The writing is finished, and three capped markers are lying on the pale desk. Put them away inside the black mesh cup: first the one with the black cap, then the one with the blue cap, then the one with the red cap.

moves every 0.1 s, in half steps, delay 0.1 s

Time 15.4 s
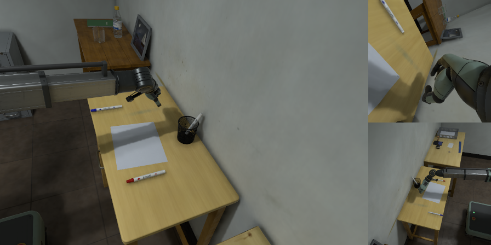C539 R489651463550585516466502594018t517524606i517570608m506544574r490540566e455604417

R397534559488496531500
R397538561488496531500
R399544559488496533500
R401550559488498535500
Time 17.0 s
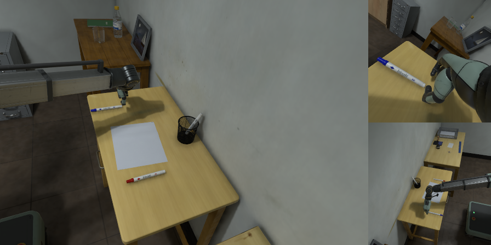C539 R446673487500600500461500592018t517524606i517570608m506544574r490540566e442619446

R481540489
R481550489500498500500t500502500i500498500
R484548491t500505500i500495500
R490538493
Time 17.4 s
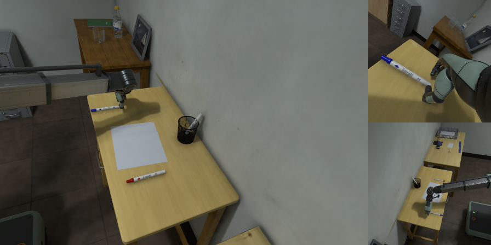C539 R444679485500600500461500592017t517524606i517569608m506544574r490540566e440624445

Ri501495500
R500508498t501502500i501495500
Ri501495500
Rt500502500i500495500
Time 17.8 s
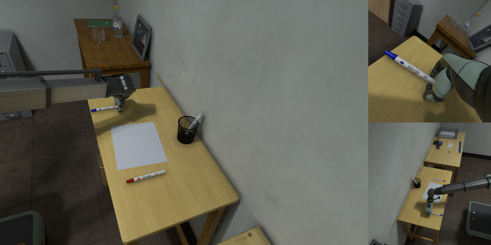C539 R442684485500600500460500592009t517529607i518563608m506544574r490540566e439628445

Rt500503500i500495500
Rt500504500i500496501
hold
Rt500501499i500499499
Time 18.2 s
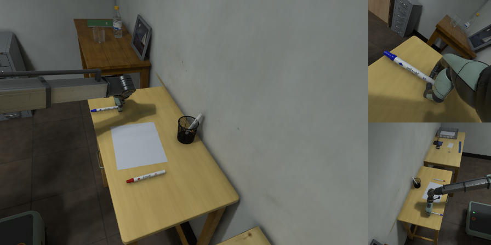C539 R442684485500600500460500592004t517532607i518558608m506544574r490540566e439628445

Rt501503497i501496497m500500497r500500498
R500500498t501505497i501495497r500500497
R500484498502500496500m500500497
R502466496505502490500t500505498i501494498m500500497r500500497
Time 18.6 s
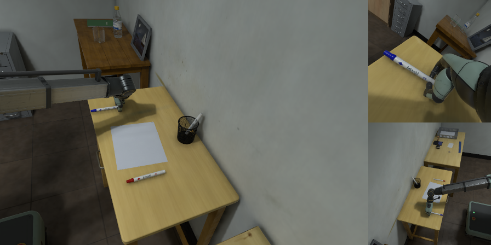C539 R442684485500600500460500592003t518533606i519558607m506544572r490541564e439628445

R512436493507502480500m500500497r500500497
R525414487509502474500i501493497m500500497
R541398480512502471500m500500497r500501497
R557396473512504469500
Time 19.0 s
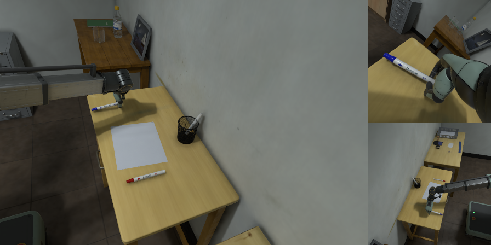C539 R444675484509600503461501592002t518533606i518558608m506544568r490541561e436620442

R572402468512504469500m500500497r500501497
R580408464512504469500
R588416461512504471500
R594422459510502470500m500501498r500501499
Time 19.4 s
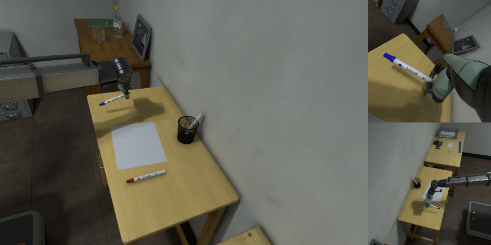C539 R456658479527596510463501593002t518533606i518558608m506544565r490542557e437606434

R598428459509502472500
R600434457509502472500
R604436455509504474500
R606440455509504474500
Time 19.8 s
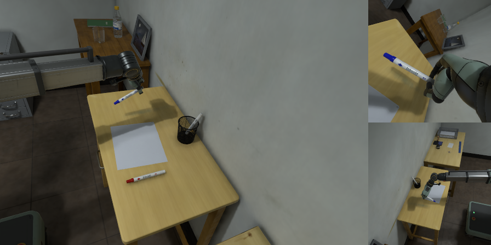C539 R473645472543589515465502593003t518533606i518558608m506545563r490543556e444597426

R608446456509504472500
R608450456509502472500
R609454454511502473500
R613458452511504473500
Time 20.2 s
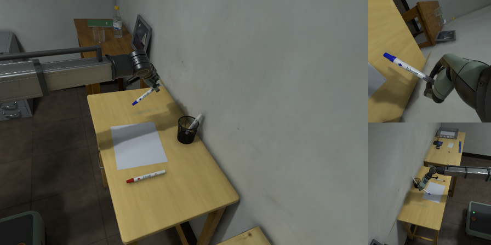C539 R492635465557580518467502594003t518533606i518557608m506545563r490543556e454592418

R613462452512504471500
R615466452510504470500
R615470452512504469500
R613476454512504467500
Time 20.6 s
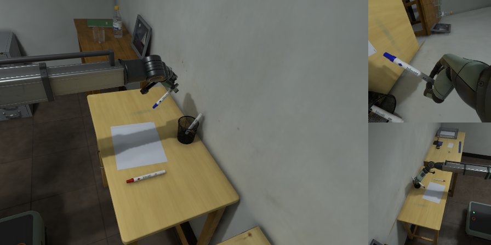C539 R512628457570568522469501595003t518533606i518557608m506545563r490543556e466590409

R602486457512504467500
R588494463512504469500
R563502473509502474500
R541502480507502480500
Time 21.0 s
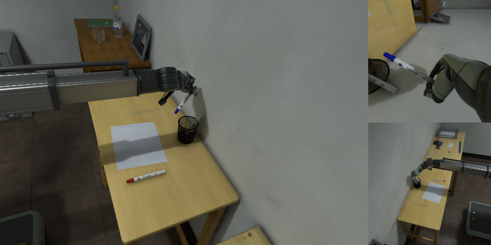C539 R531624449582552525471501596003t518533606i518557608m506545563r490543556e477594401

R521502489
hold
hold
hold
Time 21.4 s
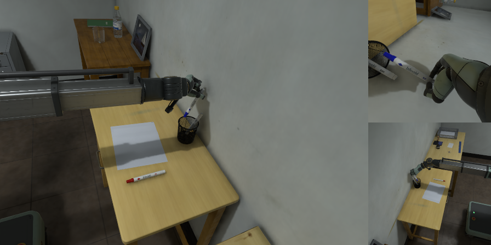C539 R537624447586544525472500596003t518533606i518557608m506545563r490543556e479598399

hold
hold
hold
R500498502
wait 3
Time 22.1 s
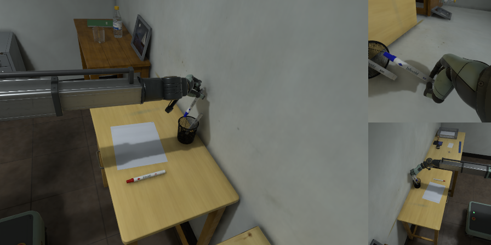C539 R537624447586544525472500596003t518533606i518557608m506545563r490543556e479598399

R498510500502500498500
R496524498502500496500
R492550498502500492500
R490570497503500490500
R488590497503500490500
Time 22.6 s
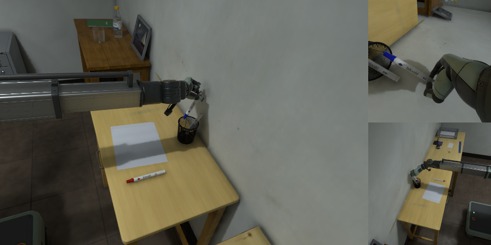C539 R536628447587542526471500596003t518533606i518557608m506545563r490543556e478602399

R486598495503500490500
R488590495502500492500
R490574495502500494500
R494552498
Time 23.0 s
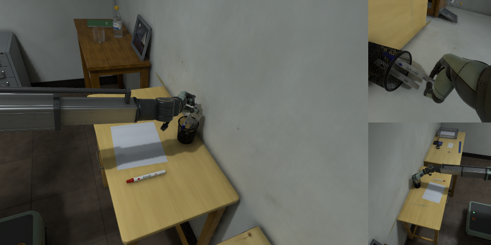C539 R534644446589537526471500596003t518533606i518557608m506545563r490543556e475618398

R496536498500500498500
hold
R500508500t500503498i501495497
R502500500t500501499i500498499
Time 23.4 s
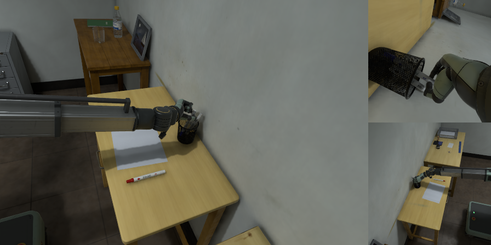C539 R533652446590535527472500596003t518533606i518558608m506545563r490543556e474625398

R504500500t500499500i500501500
hold
Rt500499500
Rt500499500i500501500
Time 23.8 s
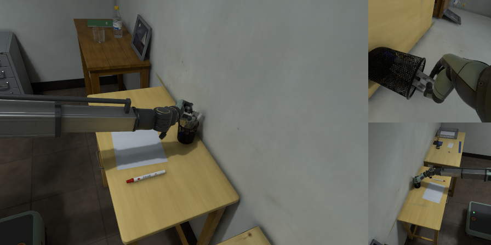C539 R534652446590535527472500596005t518532606i518559608m506545563r490543556e474625398

Rt500496500i499503500
Rt500492501i499508499m500499503r500499503
Rt500491501i499510499m500499507r500499505
Rt499496500i499507500m500498507r500499505
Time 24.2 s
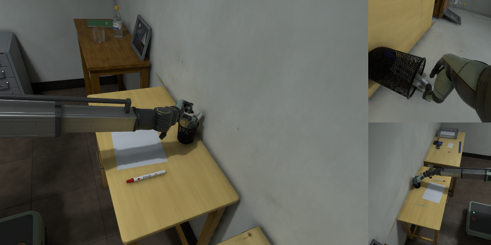C539 R534652446590535527472500596013t518526607i518565607m506544565r490542558e474625398

Rm500500506r500499505
Rm500500505r500499505
R502498498
hold
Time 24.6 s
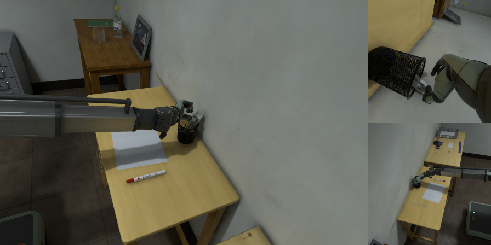C539 R534652446590535527472500596018t517524607i517570608m506543573r490541565e474625398

hold
R494492498500500504500
R486486495497498510500
R477478487493498520500
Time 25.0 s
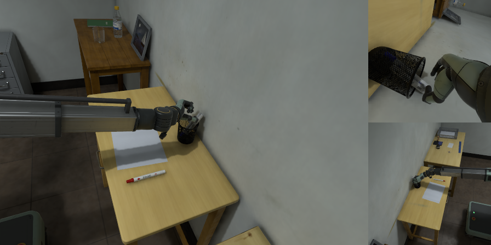C539 R533651446589536527472500596018t517524607i517570608m506543574r490541566e474625398

R469474476491498528500
R466472462486498535500
R463476450486496539500
R463486438484496541500
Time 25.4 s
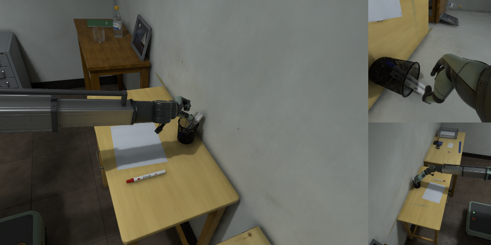C539 R528648442582552525470501595018t517524607i517570608m506543574r490541566e473616395

R462494430484496541500
R464502424484498543500
R466510418484496543500
R469520412484496543500
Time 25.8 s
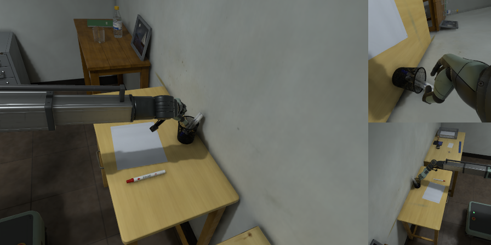C539 R520648430566572521468502595018t517524607i517570608m506543574r490541566e474607387

R471528410486496543500
R473534408486496543500
R473540410486496543500
R475546411484496541500
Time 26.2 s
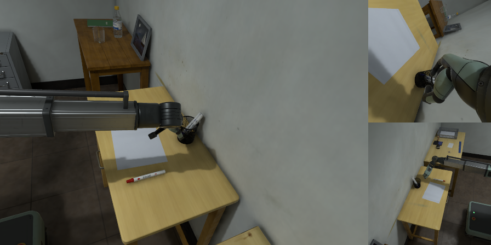C539 R514653414545588516465501594018t517524607i517570608m506543574r490541566e479604377

R474552413484496541500
R478558419484496541500
R480562425484496541500
R483560437486496539500
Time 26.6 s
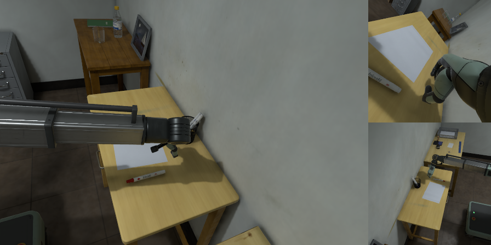C539 R508663399522597508463501593018t517524607i517570608m506543574r490541566e485609367

R485554449488496533500
R488542463491498526500
R491530476493498518500
R497516488495498512500
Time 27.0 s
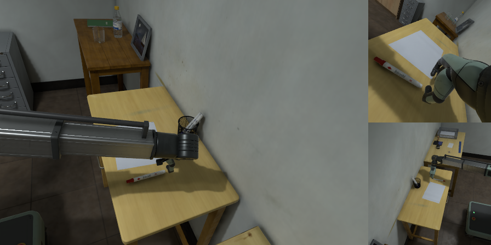C539 R505672390504600501461500592018t517524607i517570608m506543574r490541566e492617362

hold
R500502500500500502500
hold
hold
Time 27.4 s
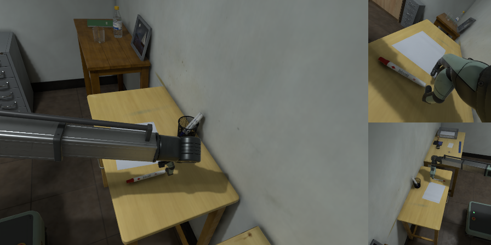C539 R505673389500600500461500592018t517524607i517570608m506543574r490541566e495619362

R494508498
R490520495
R482540493
R482550491t500502500i500498500
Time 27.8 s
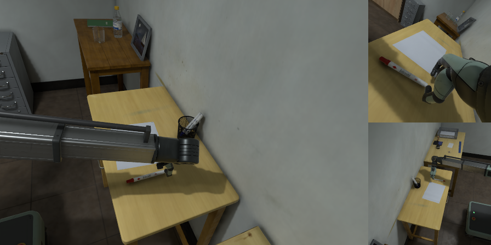C539 R503676389500600500461500592018t517524607i517570608m506543574r490541566e494620361

R484548493t501505500i501495500
R492536496
R496522500i501495500
R500508500t500502500i500495500
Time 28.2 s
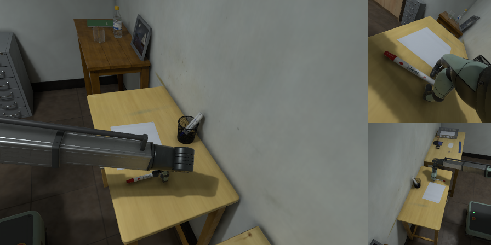C539 R501684388500600500461500592011t517528607i518565608m506543574r490541566e491627360

Ri500495500
Rt500502500i500495501
Rt500503500i500495501
Rt500504500i500495500
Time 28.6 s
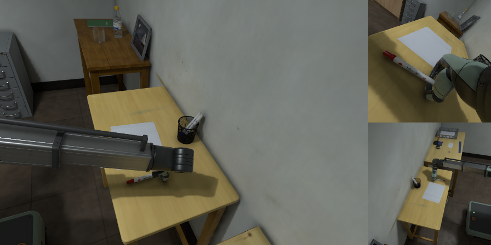C539 R501684388500600500461500592006t517530607i518559608m506543574r490541566e491628360

Ri500497500
Rt500501499i500498499
Rt501503497i501496497m500500498r500500498
R500498498t501505496i501494496m500500497r500500497
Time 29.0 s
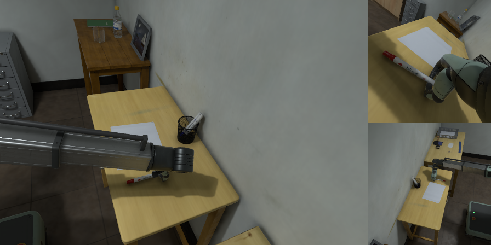C539 R501684388500600500461500592004t517532607i518558608m506543574r490541566e491628360

R500484500500500494500t501505497m500500497
R500462502503500488500t500505498i501493498m500500497r500500497
R504430508507502478500m500500497r500500497
R507402514511502473500i501493497m500500497
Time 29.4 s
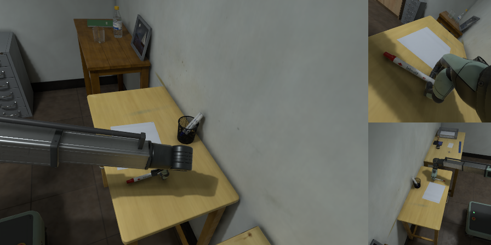C539 R501680388504600501461501592002t518533606i518557608m507543570r490541562e490626360

R515384525514504467500m500500497r500501497
R522378537514504463500
R531380550514504461500m500500497r500501497
R539386560516504459500
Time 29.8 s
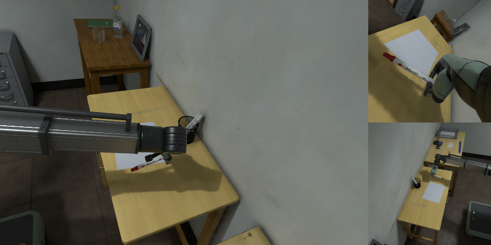C539 R505661393524597508463501593002t518533606i518557608m507543566r490542558e483610360

R547394569516504459500
R550402575516504459500m500501498r500501499
R556410579514504459500
R558416585516504459500
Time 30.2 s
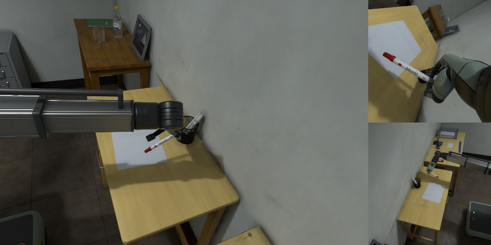C539 R514642405547587516466502594002t518533606i518557608m507544564r490543556e478596366

R563424591516504459500
R565434596516504457500
R567448596516504455500
R565462594516504455500
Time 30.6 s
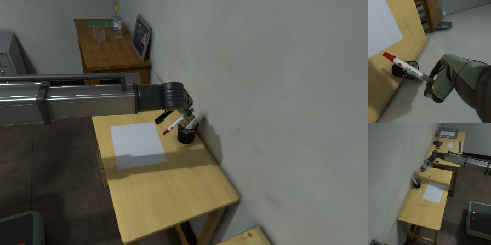C539 R526629421567571521468502595003t518533606i518557608m507544563r490543556e479590377

R560476585516504457500
R550490573516504463500
R537500552512504471500
R524504535509502478500
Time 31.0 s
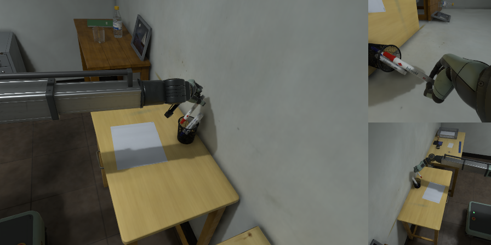C539 R536624435582551525471500596003t518533606i518557608m507544563r490543556e481593388

R513504519505502486500
hold
hold
hold
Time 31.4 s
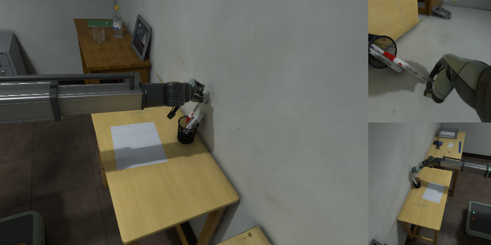C539 R539624439586544525472500596003t518533606i518557608m507544563r490543556e481598392

R498510500500500498500
R496524500500500496500
R494550498502500494500
R492570498502500492500
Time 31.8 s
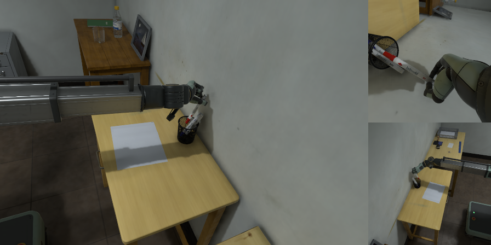C539 R538627439587542525472500596003t518533606i518557608m507544563r490543556e480599392

R490590495505500490500
R488598495503498490500
R488590495503500490500
R490574495
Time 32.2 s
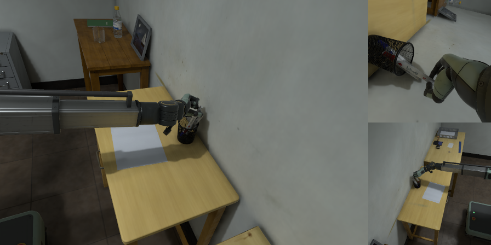C539 R537642438589537526472500596003t518533606i518557608m507544563r490543556e478614391

R492552498502500496500
R496534498
R498520500500500498500
Rt500503498i501495497m500501500
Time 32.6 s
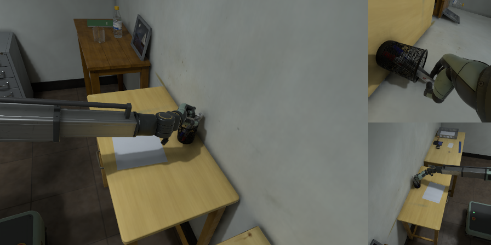C539 R536651438590534527472500596003t518533606i518557608m507544563r490543556e476625390

R502500500t500501499i500498499m500501500
R504498500t500499500i500501500m500499500
Rm500499500
Rt500499500
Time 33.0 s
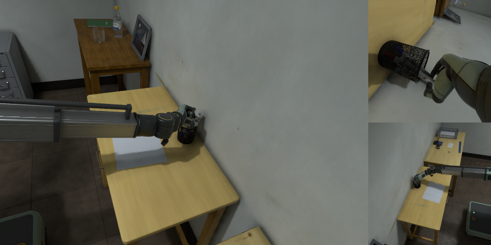C539 R536651438590534526472500596004t518533606i518559609m507544563r490543556e476626390

Rt500499500i500501500
Rt500496500i499503500
Rt500492501i499509499m500500503r500499503
Rt499491500i499510499m500500506r500498506
